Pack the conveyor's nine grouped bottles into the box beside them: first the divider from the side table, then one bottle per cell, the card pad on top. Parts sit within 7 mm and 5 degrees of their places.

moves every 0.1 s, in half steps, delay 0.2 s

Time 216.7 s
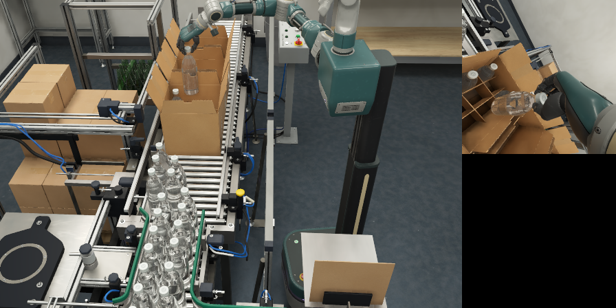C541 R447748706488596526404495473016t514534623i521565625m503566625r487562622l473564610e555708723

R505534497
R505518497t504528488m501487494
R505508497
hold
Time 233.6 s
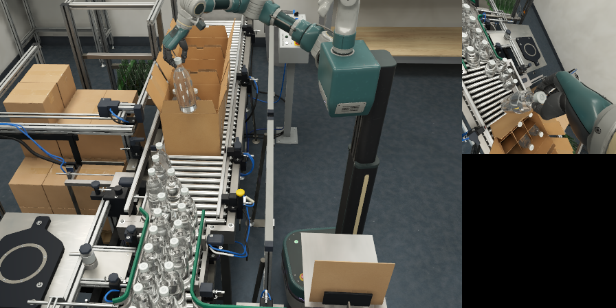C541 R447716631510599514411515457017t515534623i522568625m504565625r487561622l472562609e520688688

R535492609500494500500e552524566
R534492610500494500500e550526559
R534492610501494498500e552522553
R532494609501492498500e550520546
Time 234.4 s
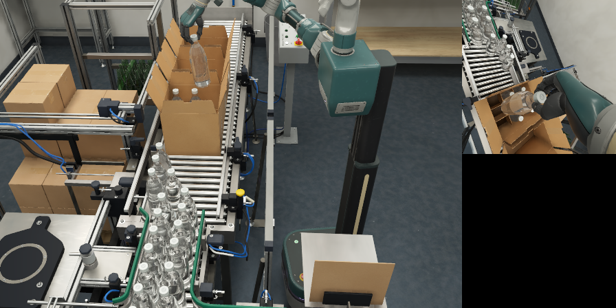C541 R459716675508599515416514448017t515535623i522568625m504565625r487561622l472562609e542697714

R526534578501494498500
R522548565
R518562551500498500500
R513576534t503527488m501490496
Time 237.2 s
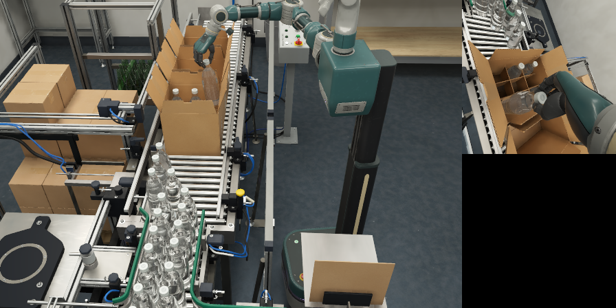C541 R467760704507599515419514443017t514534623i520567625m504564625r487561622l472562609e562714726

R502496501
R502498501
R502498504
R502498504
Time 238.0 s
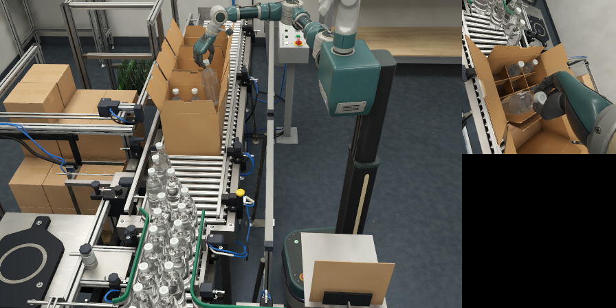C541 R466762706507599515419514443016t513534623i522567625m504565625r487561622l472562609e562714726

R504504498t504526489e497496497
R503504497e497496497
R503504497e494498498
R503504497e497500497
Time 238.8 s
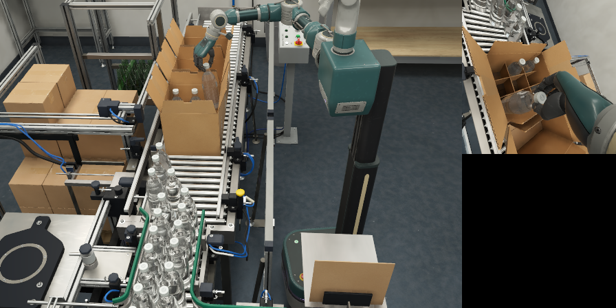C541 R466767706507599515419514443017t514534623i522567625m504564625r487561622l472562609e562714726

R503502497t505526489
R503496497
hold
hold
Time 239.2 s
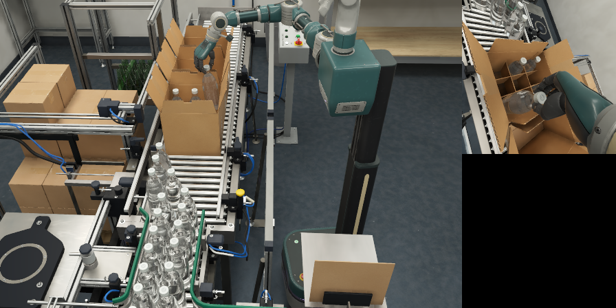C541 R466769706507599515419514443017t515534623i522567625m504564625r487561622l472562609e562714726

R506506499503498500500
R507520501504498498500
R509536505
R509540505503500497500
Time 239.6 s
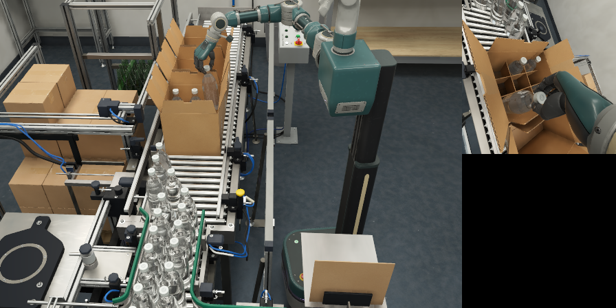C541 R466771707507598516419515443017t516534623i522567625m504564625r487561622l472562609e562714726

R509548505503498497500
R507552504503498497500
R504562501
R501566498
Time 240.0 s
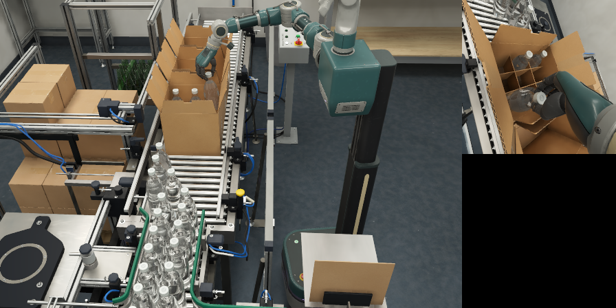C541 R467779708508598517420517443017t517533624i522567625m504563625r487561622l472562609e562716726

R500566497
R498558499t501527488m501492497
R500544497
R501528498e482504493
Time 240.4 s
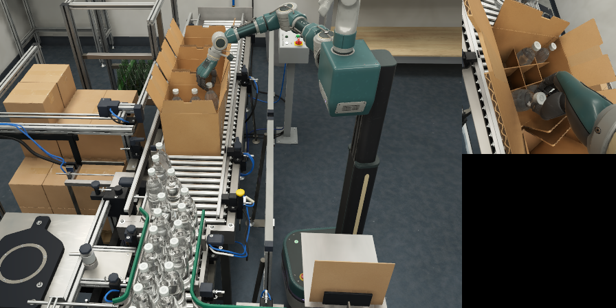C541 R467795709509598518420517442017t517533624i522567625m504563625r487561622l472562609e559719725

R503516497
R503510497
R510504498
R517502498
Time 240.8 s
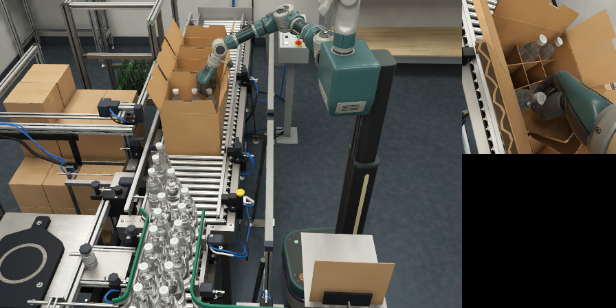C541 R466802709508598517420517442017t517533624i522566625m505563625r487561622l472562609e557720723

R518502500
R517506501t500522492i498484495m500494498
Rt500508498i499495499m500498500
R508504499t500500499i500501500m500501500r500501500l500501500
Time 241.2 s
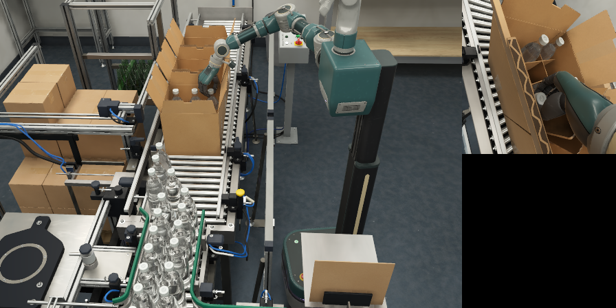C541 R468803709508598517420517443017t517532624i522566625m505563625r487561622l472562609e558720724

Rt500500499i501502500m500502500r500502500l500502500
Rt500500499i501502500m500503500r500503500l500503500
Rt500499500i500502500m500503500r500503500l500503500
Rt500494500i500506500m500506500r500507500l500507500
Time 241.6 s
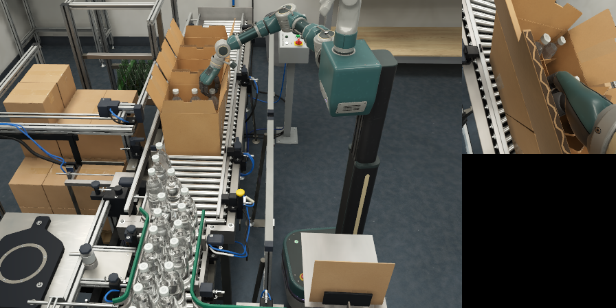C541 R469803709509598518420517443022t517529624i522568625m504564625r487562622l472564609e559721724

Rt499491500i499507500m500506500r500510500l500509500
Rt498491500i499504500m500505500r500508500l500508500
Rt498495500i499500500
Rt499500500i499498500
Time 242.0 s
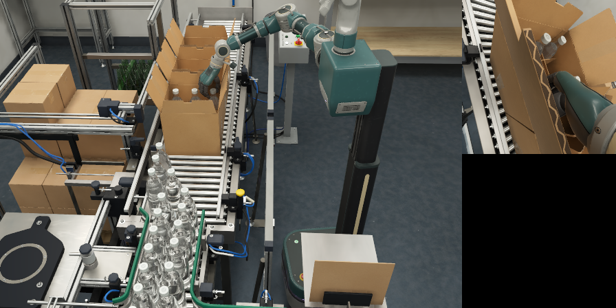C541 R469804709509598518420518443035t516522624i522574625m504571625r487571622l472572609e558721724

hold
hold
R503480497
R503458497
R501428498
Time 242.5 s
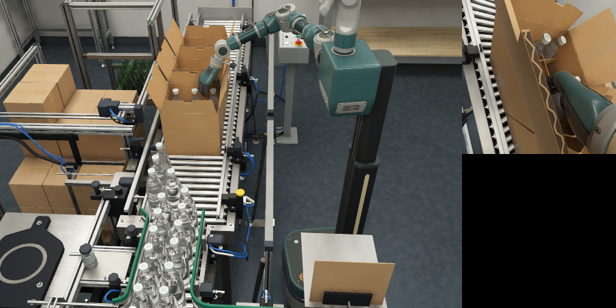C541 R469803709509598518420518442037t515521624i521573625m504572625r487573622l472575609e558721724

R503406497
R500390497
R499386492i500501500
R495390478497502500500t500505500i500498500m500499500
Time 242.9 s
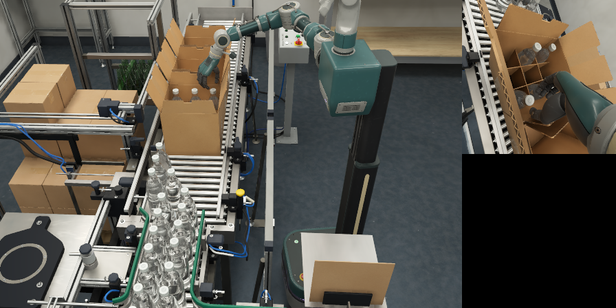C541 R469788709509598518420518443037t515521624i521573625m504572625r487573622l472575609e562718725

R490400456496506499500t500500501i500500501m500501500
R483430426493508499500
R477460401490510500500t500497500i500502500r500501500l500501500
R476486390490512500500t500498500m500501500
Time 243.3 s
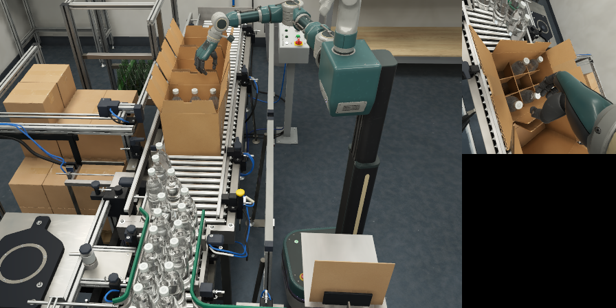C541 R468767703509598516419516444035t515522624i521572625m504572625r487573622l472575609e563715726

R476494387490514500500t500498500i500502500m500502500r500502500l500502500
R478500389489512501500
R476502387487512500500t500498500l500502500
R476502387487512500500r500501500
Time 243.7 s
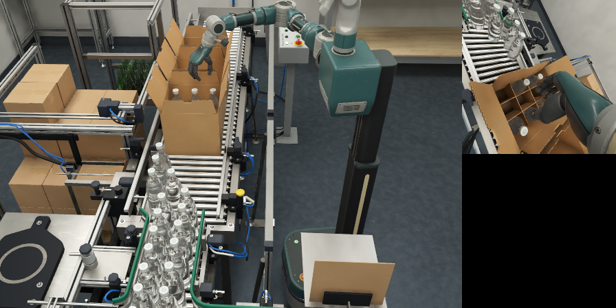C541 R463764681510599508414513450039t515520624i521574625m504574625r487575622l472576609e554715723

R477502386489512501500i500501500m500501500r500501500
R477504386489512501500t500499500l500501500
R478506389489514501500m500501500r500501500
R476512390489514501500
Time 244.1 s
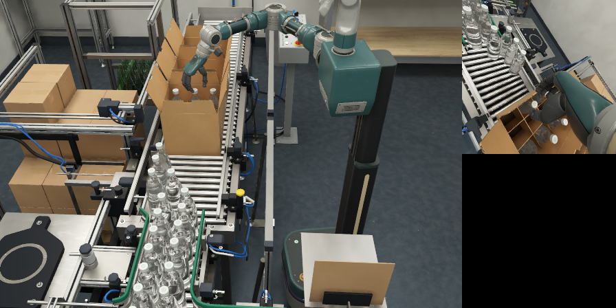C541 R458765661511599500411510456042t515518624i521575626m504575625r487576622l472578609e544715717

R478518389489514501500
R479524390487514500500
R478528391487514500500
R478532394487514503500e445474442
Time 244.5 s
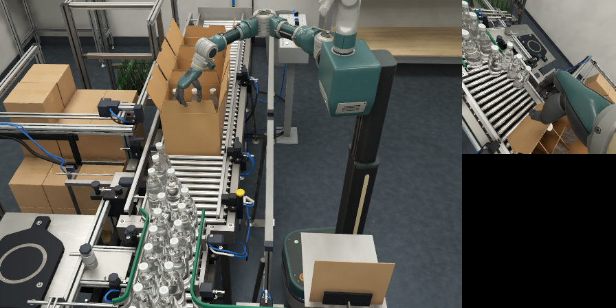C541 R452767639510599491407506464043t515518624i521576626m504576625r487577622l472578609e532718708

R478534394487514503500e448470437
R478530397487514503500
R481536394487514500500
R478536394487514500500
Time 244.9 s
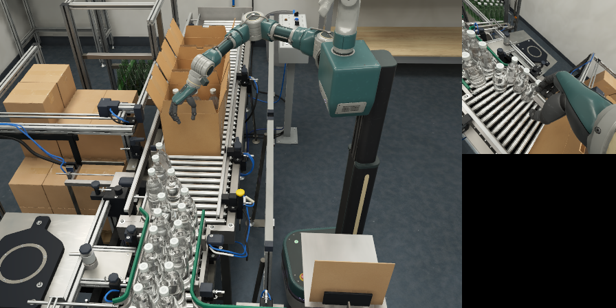C541 R447775614508598480403503474043t515518624i521576626m504576625r487577622l472578609e520715696

R478536394489514501500
R480536395489514501500e466530418
R480538398490512502500e470530413
R482542405493508502500e477534414
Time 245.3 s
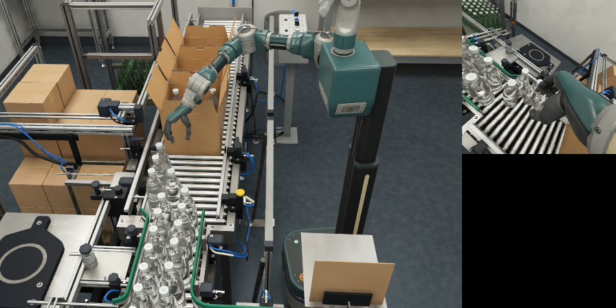C541 R441782593507595471401502483043t515518624i521576626m504576625r487577622l472578609e511722680

R485544415496506502500e483536416
R488536436e489528431
R493528455e495518452
R498514477
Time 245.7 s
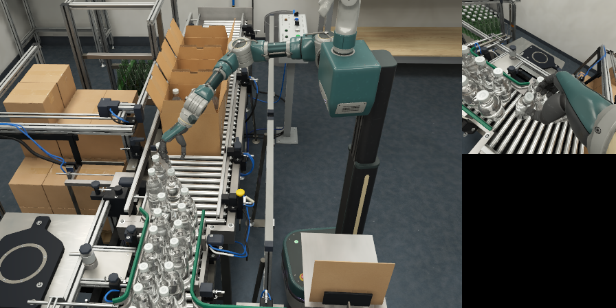C541 R437790574505594466401501489043t515518624i521576626m504576625r487577622l472578609e506728663

hold
R501498498
hold
hold
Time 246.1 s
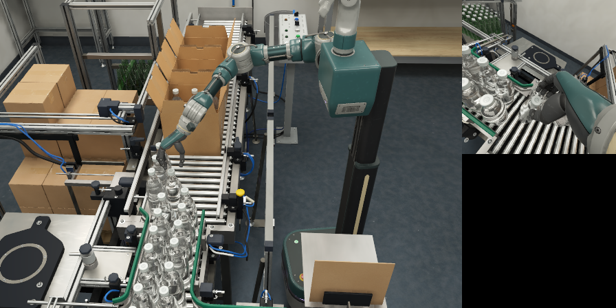C541 R436793570504594466401501489043t515518624i521576626m504576625r487577622l472578609e505730657

hold
hold
R503500500
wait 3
R498514499
R493528499499500502500t500501500i500499500r500499500l500499500
R496540499m500499500
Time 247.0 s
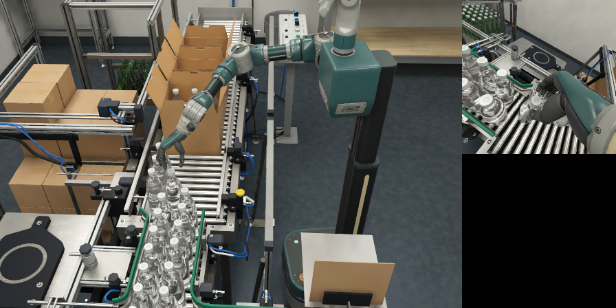C541 R436793570504594466401500489043t515518624i521576626m504576625r487577622l472578609e505730657

R498540499t500503500i500497500m500497500r500497500l500497500
R503534497500498500500t500504500m500499500r500497500l500497500
R504526498t501511498i500494499m500498499
R503512500t500502500i500498500m500499500
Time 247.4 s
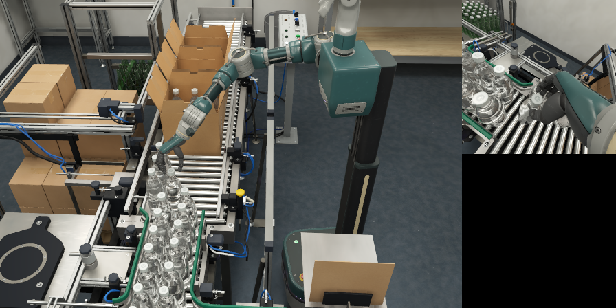C541 R435800570504594466401500489041t515519624i521574626m504575625r487575622l472577609e506735655

R503504500t500498500i500501500m500498500
Ri500502500
Rt500501500i500497500m500498500r500497500l500497500
Rt500508500i500490500m500493500r500491500l500491500
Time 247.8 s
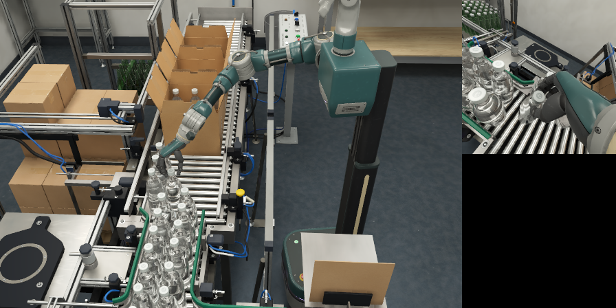C541 R435804570504594466401500488033t515524624i521571625m504573625r487573622l472575609e506737654

Rt500511500i500488500m500489500r500488500l500488500
Rt500507500i500499499m500492500r500494500l500495500
Rt501505498i500497498m500502499
R504500498t502517493i499491496m500501498
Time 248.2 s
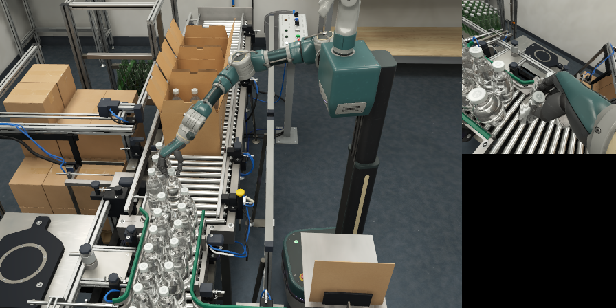C541 R434804570504594466401500488022t515529624i521566626m504566625r487565622l472567609e506737654

Rt502521491i499486495m500497497
Rt502518493m500495498
Rt502519493i500484495m500492498r500498500l500497500
Rt503519493
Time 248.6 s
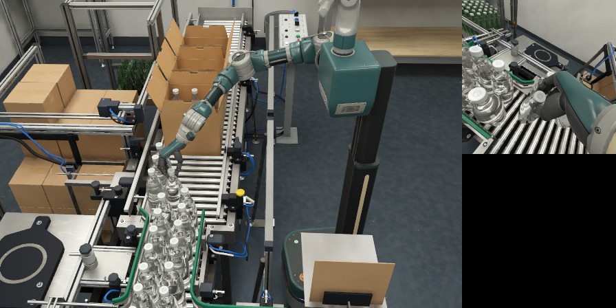C541 R435804570504594466401500488018t515533622i521566625m504567624r487564622l472566609e506737654

Rt503521492i499483495r500498500
Rt503522492i499483495m501492498r500498500l500498500
Rt503524491i499482495
R504496498t503525490m501491497
Ri499481494
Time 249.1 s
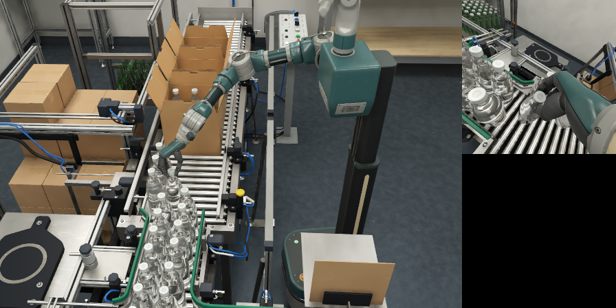C541 R434804570504594466401500488017t515533623i521565625m504566624r487561622l472563609e506737654

Rt504526489
Rt504527489i498481493
R503494500t504528488i498481493m500491497
Rm500490497
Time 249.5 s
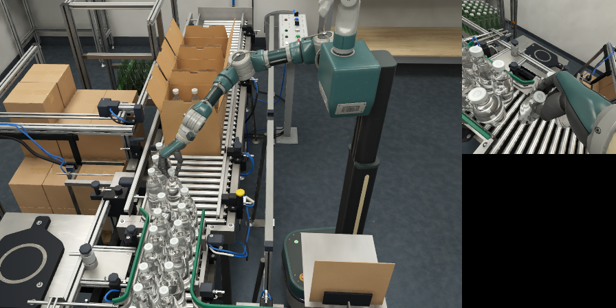C541 R435804570504594466401500488017t515533623i522564626m504566625r487560622l472562609e506737654

Rt505529487i499480492m500490496
R504492498
R504488498t506530486i498480492
R504478498i497480492
R501464498
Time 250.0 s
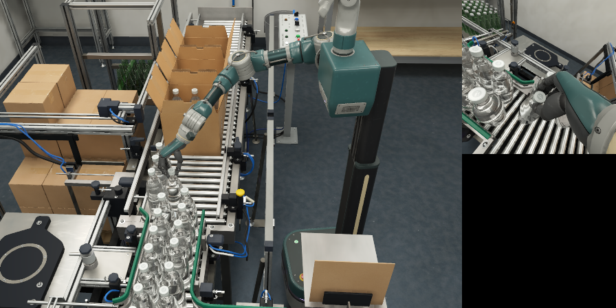C541 R435804570504594466401500488017t514533623i523564625m504565625r487560622l472562609e506737654

R501446498499498502500
R503426500499496502500e491464508
R503410500e491452511
R503398500502496501500e491448508
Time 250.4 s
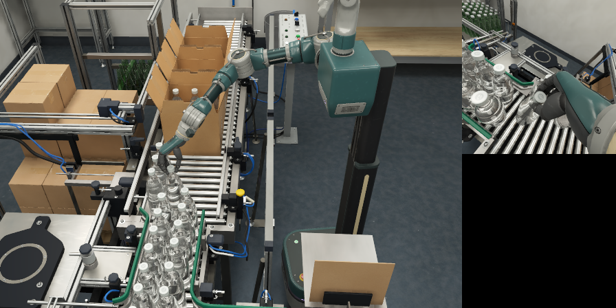C541 R435799570504594466401500488017t515533623i520565625m503565625r487560622l472562609e506735656

R503392500502494501500e492450506
R501382498500494500500e493442505
R500378500500494500500
R502376501499494502500
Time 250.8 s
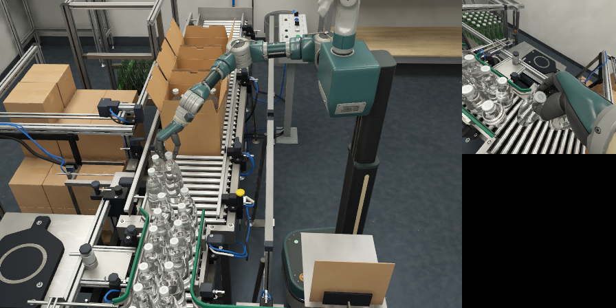C541 R435784571504594466401499486017t515533623i520565625m503565624r487560622l472562609e505725659

R505376504499494502500
R505378507500492500500e502446501
R506380515500492500500e505446507
R508384525500492500500e509450515
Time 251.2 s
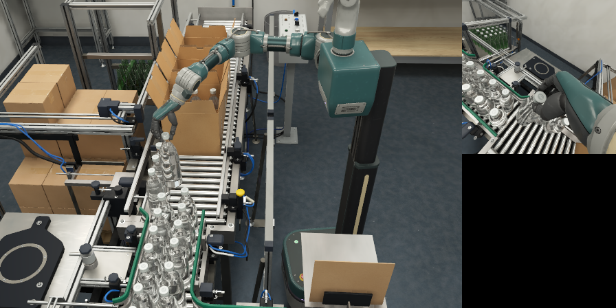C541 R435757571505594466402499481017t515533623i520565625m503565624r487560622l472562609e505714661

R512392536500492503500e511460525
R516398547500490503500e513464531
R519412562500490500500e517474542
R523422573500490500500e522482555
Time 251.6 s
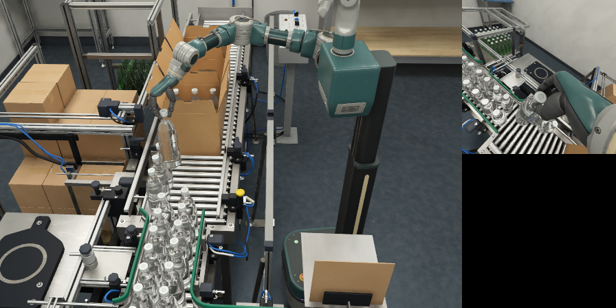C541 R436735576507594466403498475017t515533623i520565625m503565624r487560622l472562609e506703665

R527438584500488500500t504530487m502490496e525490562
R528450592499488502500e529494568
R530462599499488502500
R533472605500488503500
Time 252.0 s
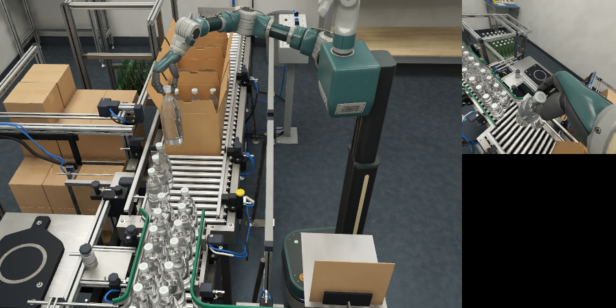C541 R440720590509594467405497468017t515533623i520565625m503565624r487560622l472562609e511699676

R536482607502488501500
R535488609500490500500t504529487
R535490609500490500500e549514566
R534492610500488500500e550516562
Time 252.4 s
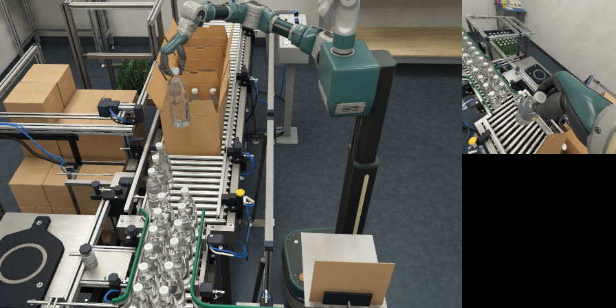C541 R446716612510594467408496460017t515533623i520564625m504565625r487560622l472562609e519701692

R535492609500488500500e550516556
R535492609500488500500e553518552
R533494608499490502500e554516547
R533496608500490500500t503528487e548516539
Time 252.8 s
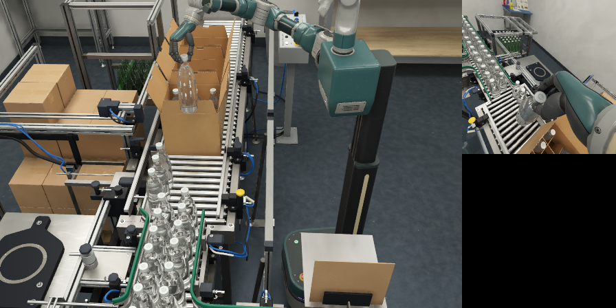C541 R453715635512594468412495453017t515533623i520564625m504565625r487560622l472562609e530704706

R531498603500490500500e546514535
R531506595502490501500e543514530
R527516584502490501500e541516526
R525528570500492500500e536518522
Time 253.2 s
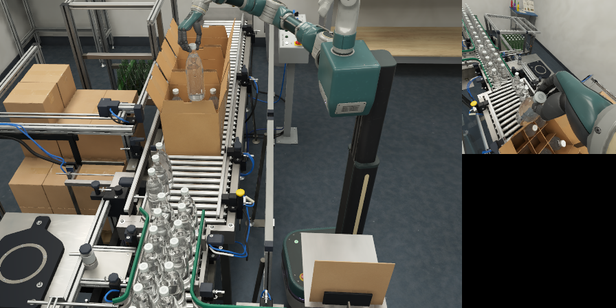C541 R459716657513594469415494447017t514533623i520564625m504565625r487560622l472562609e541707715

R519542552500494500500
R516558537500496500500
R512570520500496500500
R509580508
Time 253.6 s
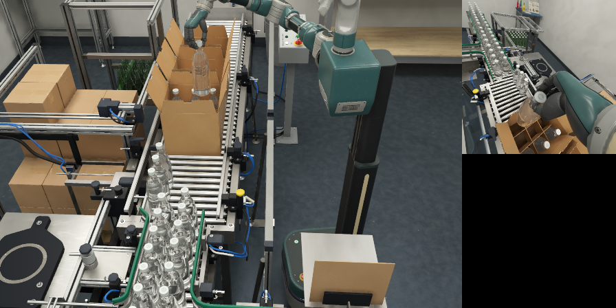C541 R463723672514594470419494442017t514533623i520564625m504565625r487560622l472562609e549711720

R507584498
R506584492
R505578491
R503570490
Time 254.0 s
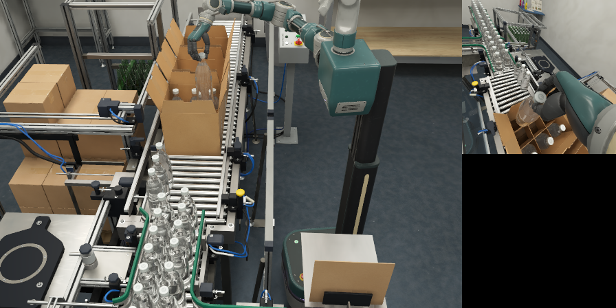C541 R465737675515594470420494441017t514533623i520564625m504565625r487560622l472562609e553716722

R503556490
R504540493e502502501
R504524495
R503510497
